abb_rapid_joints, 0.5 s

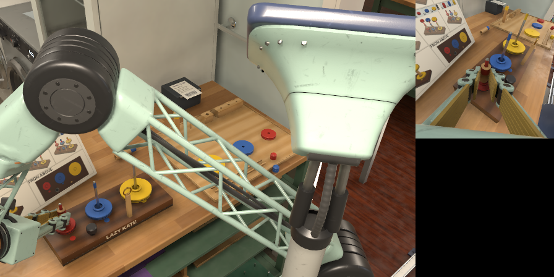R joints -54 43 106 -53 71 151, 614 373 100, 42 -71 -57, -86 -51 0, 20. Torso joints 22. Base. Camera -236 603 1012, 59 -52 -62, -64 -77 4
MoveAbsJ [-54.1,43.0,106.3,-52.9,71.2,150.5], vmax, fine, tool0;
g_MoveTo 20.2;
Set_torso [21.5];
Set_base [0.0,0.0,0.0];

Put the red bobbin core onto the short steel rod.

MoveAbsJ [-54.1,43.3,106.4,-52.9,70.8,150.8], vmax, fine, tool0;
g_MoveTo 0.0;
